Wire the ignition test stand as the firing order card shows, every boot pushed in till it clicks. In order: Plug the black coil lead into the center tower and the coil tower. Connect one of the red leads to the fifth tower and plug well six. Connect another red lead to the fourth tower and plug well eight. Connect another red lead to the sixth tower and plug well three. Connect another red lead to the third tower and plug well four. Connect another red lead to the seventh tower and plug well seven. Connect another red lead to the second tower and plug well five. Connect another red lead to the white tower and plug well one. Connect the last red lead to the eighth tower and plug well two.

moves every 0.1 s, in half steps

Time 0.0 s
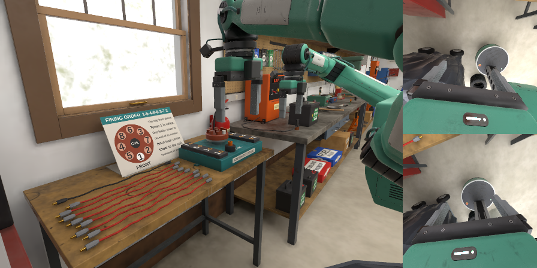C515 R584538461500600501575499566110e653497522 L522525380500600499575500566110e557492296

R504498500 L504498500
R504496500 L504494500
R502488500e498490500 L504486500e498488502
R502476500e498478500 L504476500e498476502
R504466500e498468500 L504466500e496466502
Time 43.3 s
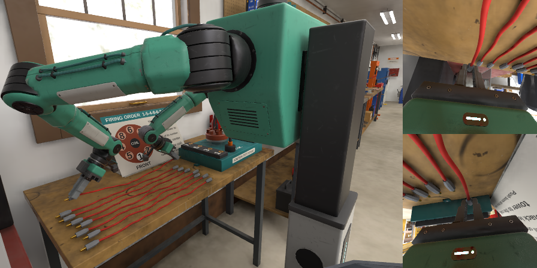C515 R464600518547572552426500567014e510511524 L384602425453570447574499433014e405504381

R506424501497504508500 L522432520506498497500
R515414508493506513500e532438547 L536430536511498493500e498466498
R524410513490510519500e549432559 L550432551517498488500e498466502
R533412520485514528500e573436572 L564440567522496483500e499472508
R543416527482516534500e596440582 L573450578528494481500e499488510
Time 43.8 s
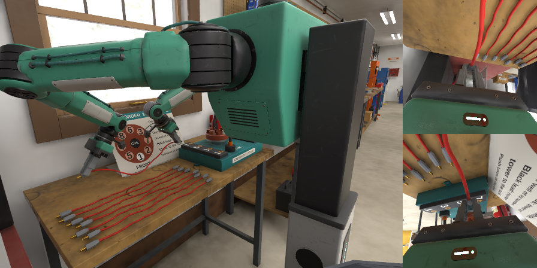C515 R467579520539580545430494571014e522494539 L392585435459579454575502434014e404495380

R552418534480516539500e614446582 L580456587532494478500e500496516
R554418536480518539500 L585460589534496478500e503496522
R557422538480520539500 L587460591534496478500e503498524
R557426540480518539500 L587462591533494476500e503502526
R557424542480518540500 L585460593533494476500
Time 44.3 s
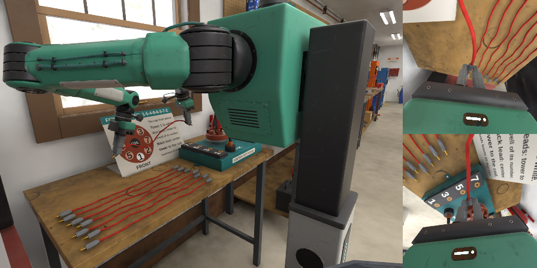C515 R482555530509597523448485584014e558482558 L416572461480596481580505440014e404493385

R557426542480518539500 L585458593534496478500
R559426542480516537500 L587460593532496478500
R559428544482516536500 L587462593532496478500e509512541
R562428545482516536500 L585464593530496480500e512508549
R562428545482516536500 L585466593530496480500e514514551
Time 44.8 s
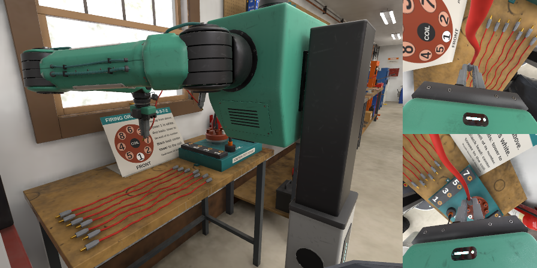C515 R498535542476597507467485593014e602482561 L440562486500600509583505445014e407495395

R566432549484516534500 L585470591528496481500e516520553
R568436553486514532500 L580472587528496483500e518522552
R573446556485512528500 L578474584526496485500e520518554
R577456560487512526500 L576474580524496485500
R577478560489510523500 L571474578522496485500
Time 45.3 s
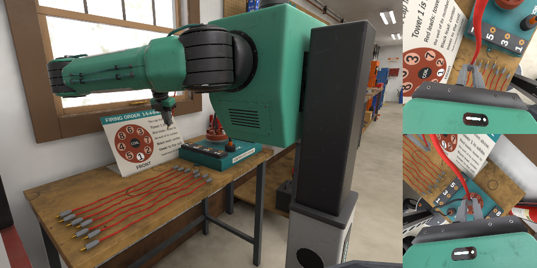C515 R516521556452588499482491598014e637488550 L460555508513594531586505449014e412500410

R575500560490508519500 L569474577522496485500
R569526559492508517500 L569476577522496485500e530518555
R562548553494508515500 L571476578520498486500e535516558
R554572546495506513500 L574476582521498488500e542520564
R545588543495504511500 L576478582521496488500e546518565
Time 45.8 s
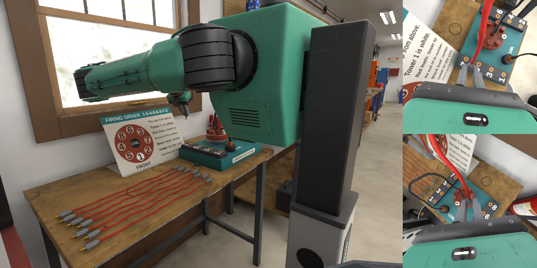C515 R535527572437578497490496599014e655493536 L479549530524584548588502452014e421505425

R539596540497504508500 L576488580519496490500
R536602536497504506500 L574498580517498490500
R534602532497502506500 L571512576513498492500
R530600531499502506500 L567526573511498495500
R519592524498502504500 L558538566510498497500e564528553
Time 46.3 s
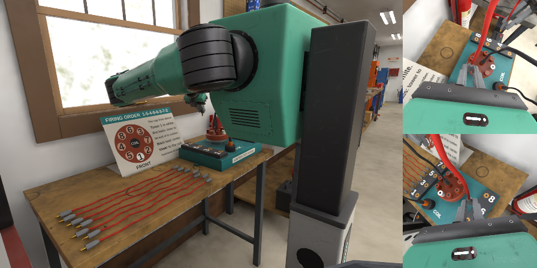C515 R545554584431573496493500600014e657494534 L499548553531574560589500455014e436512442

R508584517498502502500 L547548555508498497500
R499570510500502502500 L533548543
R493556505 L524546531
R490538499 L514536519502500500500
R489526495 L509526509
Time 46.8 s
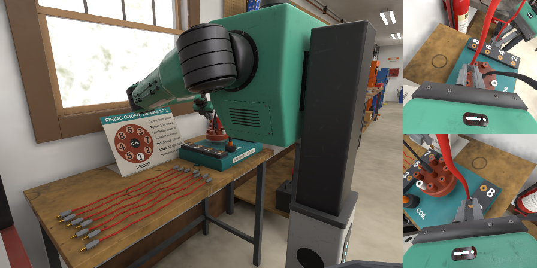C515 R545575588430571496494500600014e651495540 L510561566532571563589500455014e448519450

R491514495 L502516502
R494504497 L502508500
hold
R500498496
hold
hold
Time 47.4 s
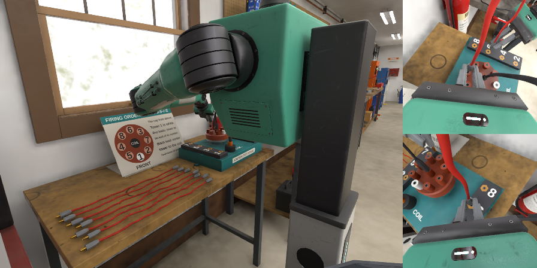C515 R543578588430571496494500600014e649495541 L511564568532570564589500455014e450520450

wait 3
R499496494 L497498494
R497496494
L499498494
hold
hold
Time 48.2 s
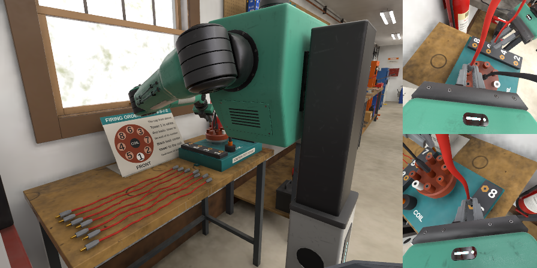C515 R543578588430571496494500600014e649495541 L510564567532570564589500455014e449520450

R502502498 L502502496
R500508498 L502508496
R500508498 L502508496
R500506496 L500506496
hold
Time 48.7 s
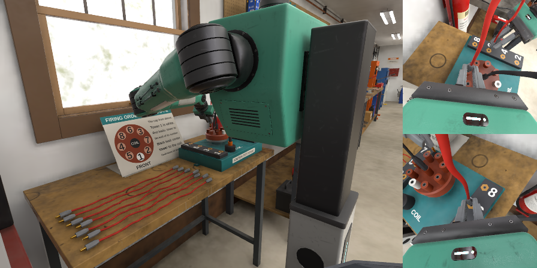C515 R543580588430571496495500600014e648496542 L511566567532570564589500455014e450521450

R500498496 L500500496
L502498496
hold
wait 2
R502504498 L500504498
R502510498 L502512498
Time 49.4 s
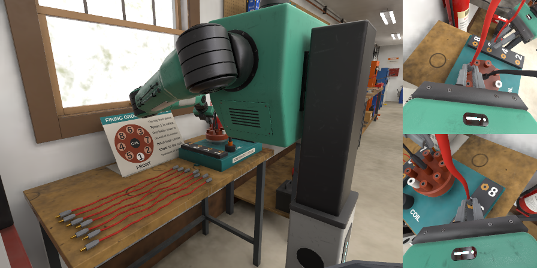C515 R543581588430571496495500600014e648496542 L511568567532570564589500455014e450522450

R500512496 L502514498
R500512496 L500512498
R502514496 L500514496
R502518498 L502518496e509504505
R502526498 L502528496
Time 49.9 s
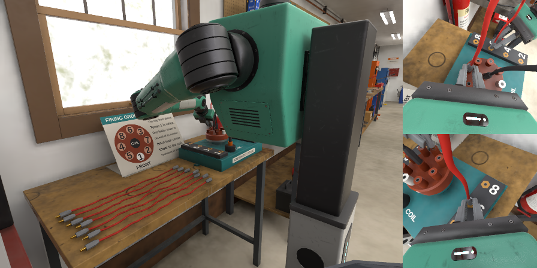C515 R543585588429571496495500600014e646497543 L511571567532570564590500455014e451524449

R500530496 L502530498
R500528496 L502528498
R500518498
R500506498 L502508498
R500496498 L502498498
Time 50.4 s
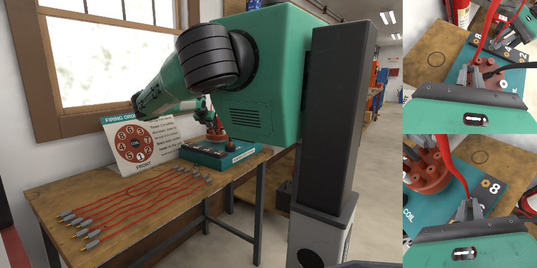C515 R543587588429570496495500600014e645497544 L511573567532569564590500455014e451525449

hold
R500498496 L502500496
R500500496 L502502496
hold
hold
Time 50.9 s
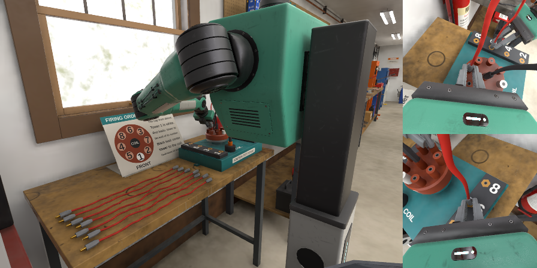C515 R543587588429571496495500600014e646497544 L511573567532570564590500456014e451525449

hold
R500500498500500500510 L502502496498500500510
R500500498500500500509 L502502496498500500509
hold
R500496496
R504492496 L499492494
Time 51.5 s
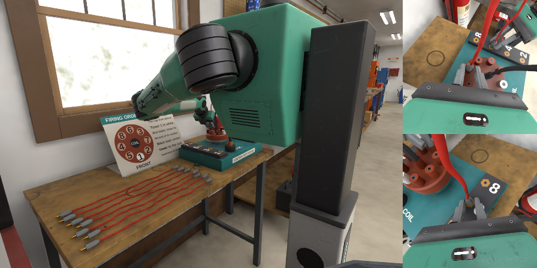C515 R543587588429571496495500600023e646497544 L511573567532571563590500456023e451525449

R512484497 L494484487
R518474498500500498500 L492478479
R524462497502498496500 L486472469498500502500
R530450499505494491500 L477470460496502504500
R534438500508492485500 L470470451493502505500
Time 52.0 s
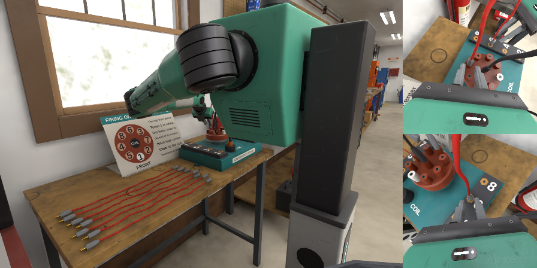C515 R549579588432573496493499600023e651495540 L507568561531572562589501455023e445522446

R534428500514488478500 L463476444487502508500
R532420500517484470500 L457482439483504512500e461460480
R530416501520482463511 L452490435481504512511
R526412501522480461500 L448498433478504515500
R524410499523480459500 L446502432478504515500
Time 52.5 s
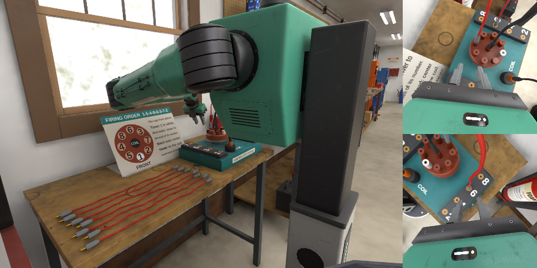C515 R557561588452588500479488597034e657493535 L497564547525582552588502453034e434513439

R518408496523480459500 L446502432478504515500
R507408489520480461500 L446504430478504515500e471468475
R489414477518482466500 L446506430478504515500
R472420465517484470500 L443506428478504515500
R452428451515486474500 L441506426478504515500
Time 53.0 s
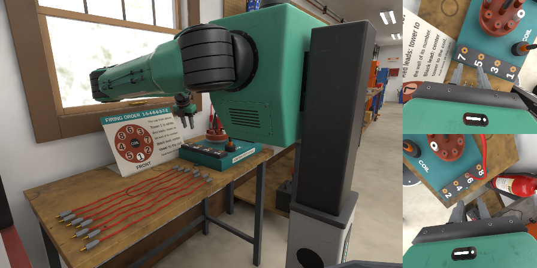C515 R557535585486598515456480588034e651492540 L481566527513594531586505449034e425505431

R437438441511488477500 L441506426478504515500
R424452432512488479500e412482556 L439506424478504515500e476476470
R417466425512488479500e400476558 L437506423478504515500e474472465
R412476421510490481500e386476555 L434506419478504515500e476474467
R412486421510490481500e375480551 L434506415478502515500e476478465
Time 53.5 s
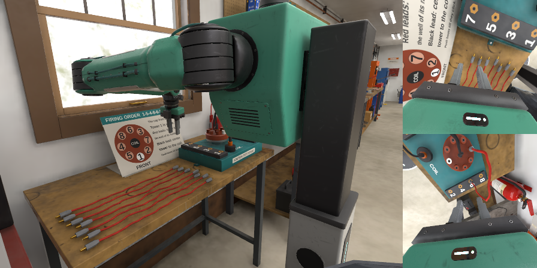C515 R540524569502597524444481581034e627488555 L465568510502599514583506445034e418499421

R410494422512490481500e364474542 L432506415478502515500e477482460
R410502420512490481500e361452530 L432506415478504515500e479484458
R414512421510490481500e361426514 L429508411478504515500e479484458
R421522427510490481500e365416499 L427510410478504515500e479484454
R426536432510490483500e361424486 L425512406478504515500e480488452
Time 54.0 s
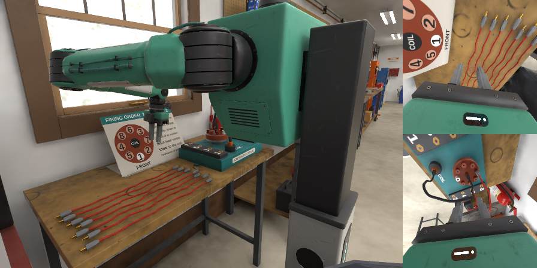C515 R516526549517592535434485574034e590472561 L447570487489599494581505441034e411494408

R430552436508490485500e365456481 L423514404478504515500e482488450
R435568441508492485500e367498481 L420516402478504517500
R439580445507492487500e371526479 L418518403478504517500
R439584445507492487500 L418518403478502515500
R439584445507492487500 L420520402480502514500
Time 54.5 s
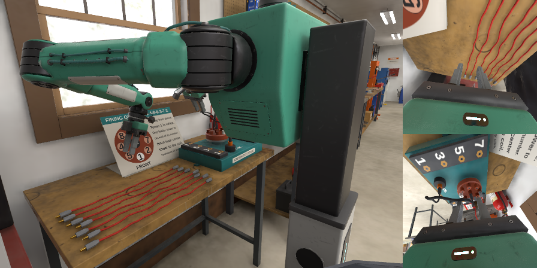C515 R497543533528586544427489567034e554471555 L425575461475593475578504437034e406491393

R441586442509492487500 L420524400481504514500
R439584443509492487500 L420524402481504512500e492500447
R439584443507492487500 L422526402481502512500e495500452
R437584443507492489500e440538467 L423526406481502512500e497504452
R437584443507494489500e405564424 L423528406483502512500e497508454
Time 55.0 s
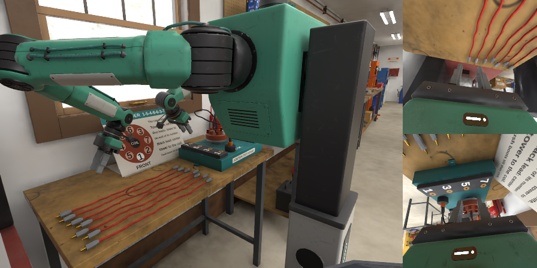C515 R479569517536577552421495561034e525487541 L400583433462583458575501434034e404491376

R441584446509494487500 L427532412483502512500e497510460
R450584453507494489500 L437538423485504512500
R462576466505494493500 L451540439489504509500
R473568477504496496500 L467538457493502507500e501540478
R484554484 L479534472494500505500e502542484
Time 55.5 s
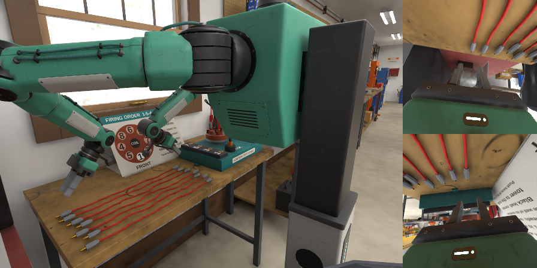C515 R465591506541570559418500557034e507505522 L384593414455574450574500432034e403497367

R493540493500498500500 L490530483e502528498
R498524498 L498520496
R502516500 L504512500
R502506502 L504504500
R504500500500500500500 L502500500
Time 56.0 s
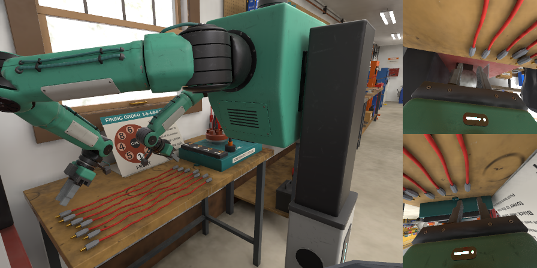C515 R464598505540570559417500556034e506510518 L383599412454573449574500433034e404501367

R504498500
hold
hold
hold
hold
R504500502 L504498504
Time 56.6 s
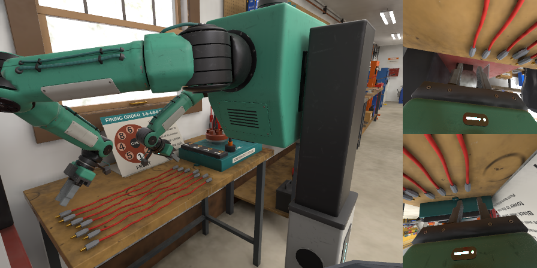C515 R464598505541570559417500556034e506510518 L382599412454573449574500433034e404501367

R506500503 L506498503
hold
hold
hold
R502506500500500500493 L504506500498500502489
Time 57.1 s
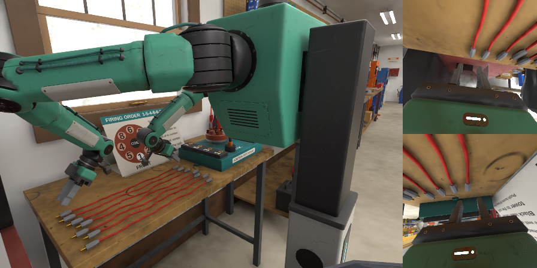C515 R464598505541570559417500557034e506510519 L383599412454573449574500433034e404501367

R502516502498500502500 L504516502496500502500
R504526502 L504526502496500502500
R504530502498498502500 L504530502496498504500
R504528500 L504528500
R502522500 L504522500
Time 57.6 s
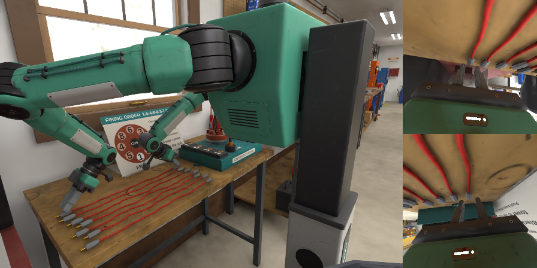C515 R464605506539571558417500556027e506514518 L383606412453570447574500433023e404506372

R502516500 L502516500
R502512500 L502512500
hold
R504502500498500500500
R504498500498500500473 L502496500500500500477
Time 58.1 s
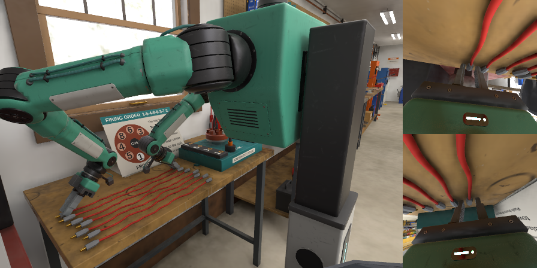C515 R464608506539571558417500556027e506517517 L383609412453570447574500433023e405508372

hold
hold
hold
hold
R502492500 L504492500
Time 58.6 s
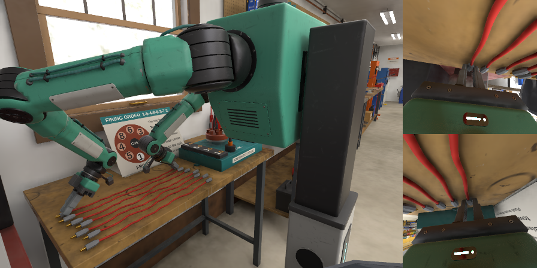C515 R464608506539571558417500556015e506516517 L383609412453570447574500433015e405508372

R502484500e496488498 L504484500
R504478502e496482502 L502476500
R504476502 L502474500
R504484500
L502492500
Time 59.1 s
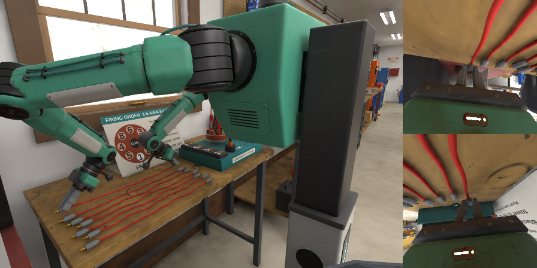C515 R464603505539572558417500556015e506513519 L383605412453570447574500433014e404506371

R502498502
R502498502
hold
hold
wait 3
R502474498 L504474502e498484502
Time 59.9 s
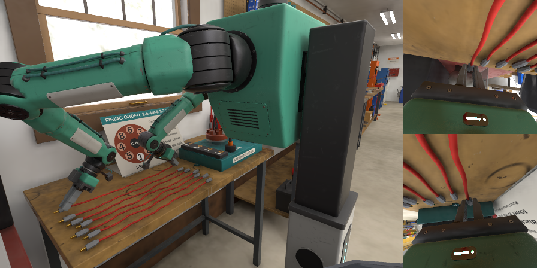C515 R464603506539571558417500556015e506513519 L383604412453570447574499433014e404505371

R500450496 L509450505e497472494
R502432502498500502500 L516434514504500500500e497466490
R509424507493502505500 L527428523507500495500e497462492
R514416519487502510500 L539424542511498491500e498464496
R524416531481504514500 L553428558517496488500
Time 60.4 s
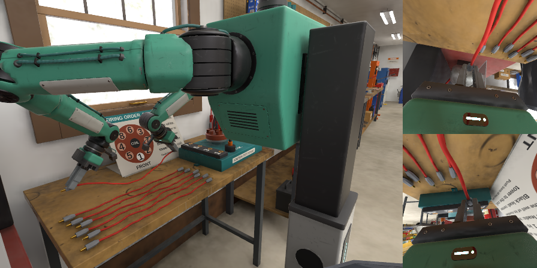C515 R466583508535577553417499556015e511500527 L390587419456576452575501434015e403496368

R534420546474504519500e580438587 L569438573524494483500
R541426556470504522500e603442593 L578448586530494480500e497484510
R545430561467504524500e621454591 L585456593532496478500e499492522
R549434563467504524500e637468585 L587460595532496478500
R548432565467504524500e639476571 L586456599534494478500
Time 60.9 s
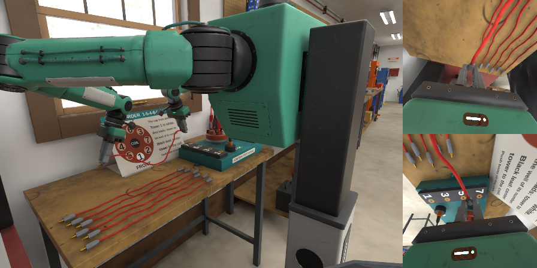C515 R477564523517595527419498559015e540486551 L411573443474593474578505438014e403491372

R547432563467504524500e644482558 L588456599533494476500
R549432563467504524500 L588456597531496476500
R550432565467506524500 L588458597532496478500
R550434569468506522500 L588460599532494480500
R550434569470504522500 L588462599530494480500e506508556
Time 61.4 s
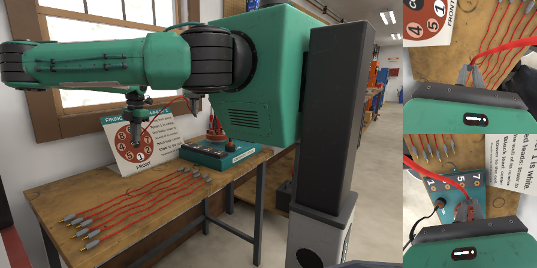C515 R490546541496600496422499563015e580484562 L434562470494600501582506444014e404493382

R550434569470502522500 L588464599528496481500e509508559
R552434570470504522500 L588464599528496481500e511508561
R555436572470504522500 L588466597528496481500e515516565
R555438572472504521500 L586464597528496483500e517518564
R555440574474504519500 L586464597528496483500e522514570
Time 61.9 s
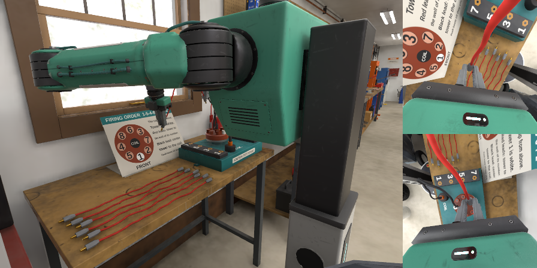C515 R503530560477593473424500565015e608485561 L455554494509597523585505448015e408495399

R557444576474502519500 L586464597526496483500e524518568
R557448580474502519500 L584462597526496483500e528520569
R560456582476504517500 L584460597526496483500e532516571
R559474580480504514500 L583462593524496483500e536514572
R557488578483502514500 L581462589524496485500
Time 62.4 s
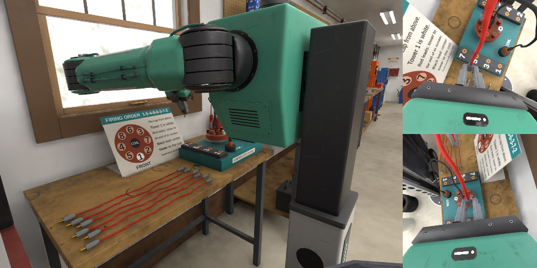C515 R519518582461579454425502567015e619488558 L478544521522587545588502452015e416498418

R557512574485502512500 L576464584523496487500
R554534568489502507500e489512505 L569468579521498488500
R547562561493500505500e483514506 L563476571519498490500
R542580554496500502500 L553484562517498490500
R533598541 L544502553513498492500
